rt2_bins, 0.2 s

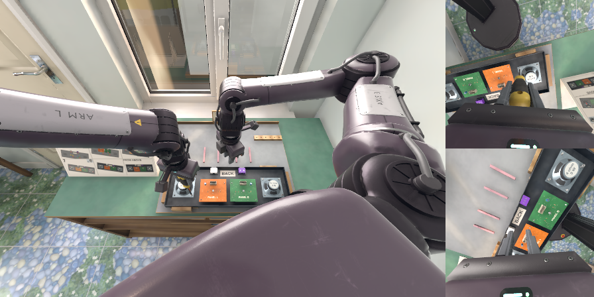R 403 -231 177, 0 1 -100, -100 0 0, 25. L 392 -46 197, 0 1 -100, 75 66 0, 32. Base. Head -30 55. Camera 117 -38 733, 49 -29 -82, -50 -87 0

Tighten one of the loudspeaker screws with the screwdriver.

0 128 128 128 128 128 128 197 129 128 128 128 128 39 254 128 128 128 128 128
